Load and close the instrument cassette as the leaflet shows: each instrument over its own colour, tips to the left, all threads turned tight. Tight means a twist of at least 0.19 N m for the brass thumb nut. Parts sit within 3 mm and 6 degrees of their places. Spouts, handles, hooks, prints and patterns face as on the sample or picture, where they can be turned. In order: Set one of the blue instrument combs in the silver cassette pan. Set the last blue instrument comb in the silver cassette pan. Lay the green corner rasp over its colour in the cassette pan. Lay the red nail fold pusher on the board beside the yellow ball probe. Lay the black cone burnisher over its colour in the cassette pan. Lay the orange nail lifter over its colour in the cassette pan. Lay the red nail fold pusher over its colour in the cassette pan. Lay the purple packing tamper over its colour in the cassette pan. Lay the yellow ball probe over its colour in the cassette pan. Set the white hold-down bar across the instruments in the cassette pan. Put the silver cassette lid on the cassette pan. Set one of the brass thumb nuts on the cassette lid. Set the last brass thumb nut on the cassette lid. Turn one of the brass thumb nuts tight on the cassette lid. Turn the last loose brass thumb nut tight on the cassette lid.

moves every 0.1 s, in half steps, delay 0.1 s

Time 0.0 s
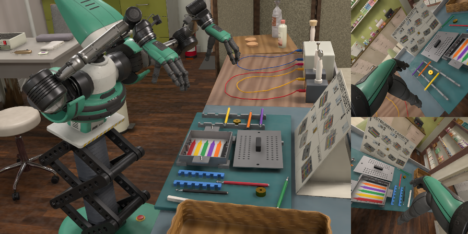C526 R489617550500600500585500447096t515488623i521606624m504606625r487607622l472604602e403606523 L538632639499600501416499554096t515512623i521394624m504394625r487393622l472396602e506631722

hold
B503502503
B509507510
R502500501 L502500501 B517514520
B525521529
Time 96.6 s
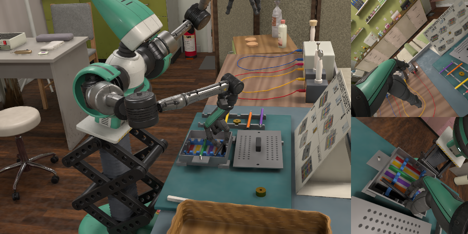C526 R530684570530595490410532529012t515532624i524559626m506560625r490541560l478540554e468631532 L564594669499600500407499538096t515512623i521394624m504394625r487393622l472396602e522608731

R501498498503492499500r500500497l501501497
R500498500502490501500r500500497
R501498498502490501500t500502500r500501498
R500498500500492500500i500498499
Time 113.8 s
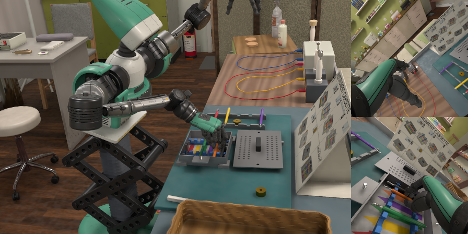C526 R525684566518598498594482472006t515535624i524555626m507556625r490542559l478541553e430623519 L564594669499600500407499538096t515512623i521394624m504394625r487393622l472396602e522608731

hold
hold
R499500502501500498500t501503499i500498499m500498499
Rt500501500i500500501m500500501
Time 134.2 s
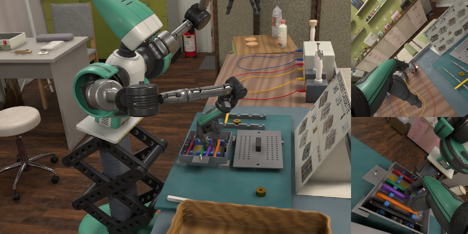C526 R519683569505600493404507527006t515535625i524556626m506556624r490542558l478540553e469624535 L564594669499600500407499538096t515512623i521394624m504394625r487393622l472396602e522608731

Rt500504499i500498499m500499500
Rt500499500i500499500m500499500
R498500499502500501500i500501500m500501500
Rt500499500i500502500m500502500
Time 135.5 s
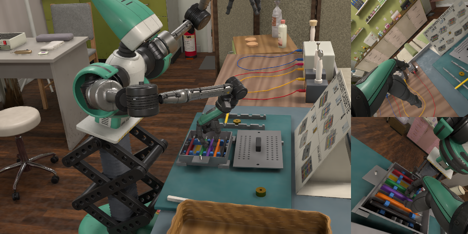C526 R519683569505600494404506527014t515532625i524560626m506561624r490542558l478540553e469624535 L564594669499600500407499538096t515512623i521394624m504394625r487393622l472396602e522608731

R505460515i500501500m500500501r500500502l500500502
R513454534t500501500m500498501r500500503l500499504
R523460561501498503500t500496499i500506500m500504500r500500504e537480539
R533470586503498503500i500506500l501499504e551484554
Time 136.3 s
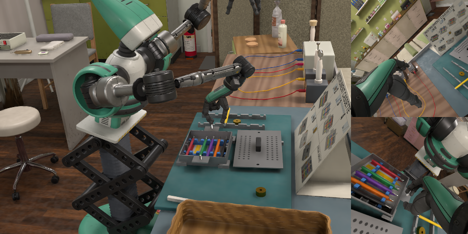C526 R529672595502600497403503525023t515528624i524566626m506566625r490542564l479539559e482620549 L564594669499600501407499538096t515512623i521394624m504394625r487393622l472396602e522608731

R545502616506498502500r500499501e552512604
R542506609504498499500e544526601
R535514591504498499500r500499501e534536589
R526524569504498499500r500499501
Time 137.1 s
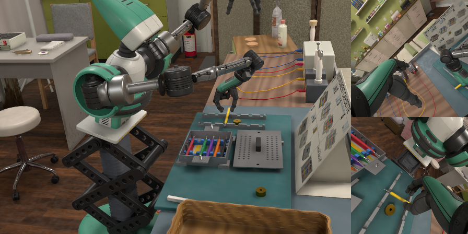C526 R541678626500600501403500523024t515527624i524566626m506566625r490540566l478539559e496629581 L564594669499600500407499538096t515512623i521394624m504394625r487393622l472396602e522608730

hold
hold
R500500500
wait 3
R498508499500498500500
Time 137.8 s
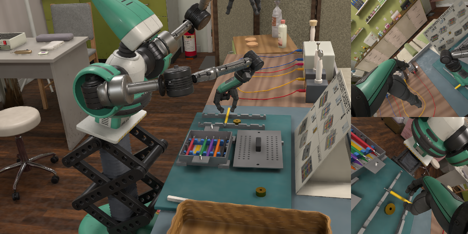C526 R541678626501600502403500523024t515527624i524566626m506566625r490540566l478539559e496629582 L564594669499600500407499538096t515512623i521394624m504394625r487393622l472396602e522608730

R497516497
R497524497
R497528497500498500500
R498524499
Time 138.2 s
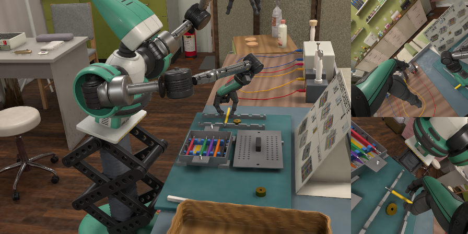C526 R541682626501600502402500522024t515527624i524566626m506566625r490540566l478539559e496631581 L564594669499600500407499538096t515512623i521394624m504394625r487393622l472396602e522608730

R498518499t500503500i500497500m500498500
R500510500t500505500i500494500m500496500
R500506500m500496500
Rt500504500i500494500m500496500
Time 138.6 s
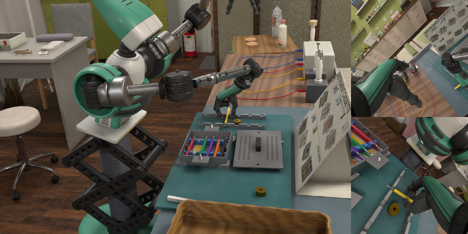C526 R541685626501600502402500521017t515530624i524562626m506563625r490540566l478539559e496633581 L564594669499600500407499538096t515512623i521394624m504394625r487393622l472396602e522608730

Rt500504500i500494500m500496500
Rt500504500i500494500m500496500
Rt500504500i500494499m500496500
Rt500499500i500499499m500496500
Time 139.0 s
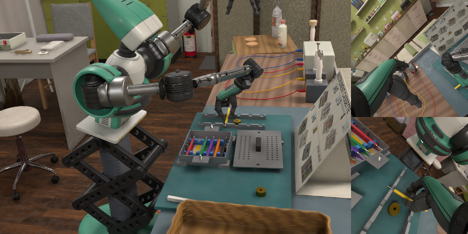C526 R541685626501600502402500521008t515534625i524557626m506559625r490540566l478539559e496633581 L564594669499600500407499538096t515512623i521394624m504394625r487393622l472396602e522608730

Rt500499500m500496500
Rm500495500
Rt500503499i499499500m500500499
Rt501508498i499496499m500498498r500500499l501500499
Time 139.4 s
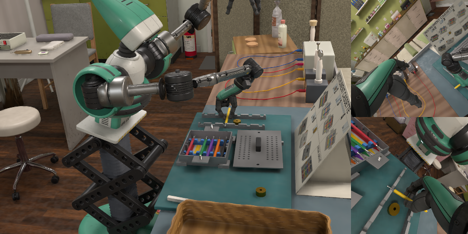C526 R541685626501600502402500521008t515533625i524556625m506555626r490540566l478539559e496633581 L564594669499600500407499538096t515512623i521394624m504394625r487393622l472396602e522608730

Rr500500497l501500497
hold
Rm500497499r500500497
Rt500506498r500500497l500500498
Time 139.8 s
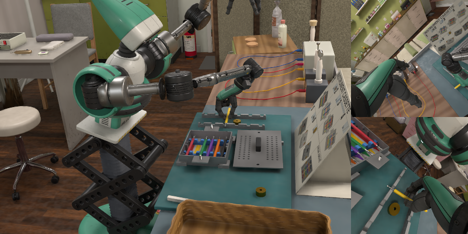C526 R541685626501600502402500521006t515535624i524556625m506556625r490540563l479539557e496633581 L564594669499600500407499538096t515512623i521394624m504394625r487393622l472396602e522608730

Rl500501498
R500494500
R498482499r500501498l500501498
R498466499500502500500e497480497
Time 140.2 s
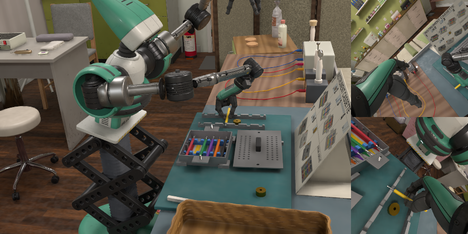C526 R541685626501600502402500521006t515535624i524556625m506556625r490540560l479540555e496633581 L564594669499600500407499538096t515512623i521394624m504394625r487393622l472396602e522608730

R497448497500508500500e493470489
R493440489500518500500r500501499e492468474
R486444480500534500500e484470443
R481458470499548497500
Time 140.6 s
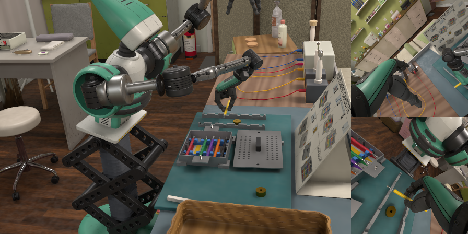C526 R540675624501600501404501529006t515535624i524556625m506556625r490541559l478540553e495628579 L564594669499600500407499538096t515512623i521394624m504394625r487393622l472396602e522608731

R479474463499558497500
R478484460499564497500
R476494461498568499500e450488403
R476496461498568499500e443484409
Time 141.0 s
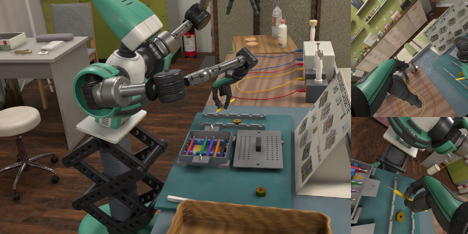C526 R536670617503600499424503565006t515535624i524556625m506556625r490542559l478540553e490624561 L564594669499600500407499538096t515512623i521394624m504394625r487393622l472396602e522608730

R476498461498568499500e439482416
R476500461498566499500e433486421
R476500461498566499500e430486428
R476498460498566499500e429486436
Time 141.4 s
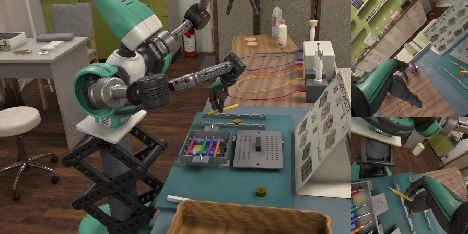C526 R531670609503600496461505592006t515535624i524556625m506556625r490542559l478540553e478621544 L564594669499600500407499538096t515512623i521394624m504394625r487393622l472396602e522608731

R476498461496568501500e427482444
R476500461497568501500e428480453
R477498462497566501500
R478498460497566501500
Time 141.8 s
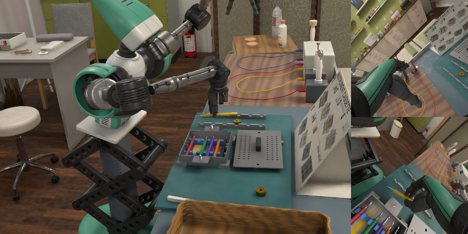C526 R526670601500600494507506600006t515535624i524556625m506556625r490542559l478540553e463618532 L564594669499600500407499538096t515512623i521394624m504394625r487393622l472396602e522608730

R476500461497566501500
R476500460497568501500e428480476
R476498460497568503500e433476485
R477498462497568503500e438478488
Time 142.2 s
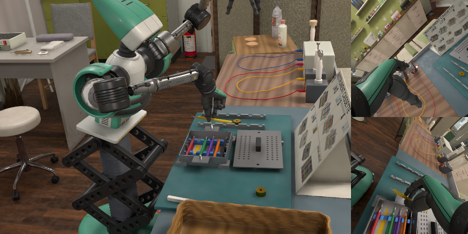C526 R521670593495600493551508586006t515535624i524556625m506556625r490542559l478540553e449614526 L564594669499600500407499538096t515512623i521394624m504394625r487393622l472396602e522608731

R477500462497566503500e444486490
R478500460497566503500e446488491
R476500460499568504500e452500491
R476500460499568504500e459512490
